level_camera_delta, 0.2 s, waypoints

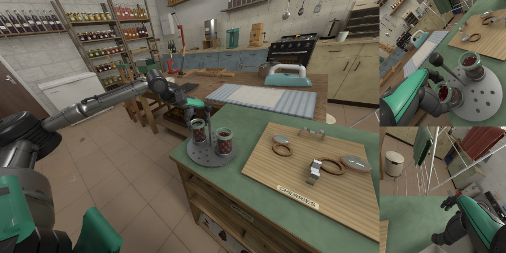R 583 193 188, 0 100 -1, 98 0 17, 70, tips 15 4 124, 24 89 125, 6 89 125, -10 40 66, -21 39 60. L -9 286 402, 0 100 1, -85 0 -52, 46, tips 15 -16 124, 24 -77 125, 6 -78 125, -10 -43 55, -22 -42 51. Base. Camera 381, -8 58 81, 99 14 0

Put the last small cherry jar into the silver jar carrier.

R500500500500500500501t500500500m500500500r500500500l500500500 L500503500500500500485t501492498i499504500m500505499r500500500l501500500 B500500500
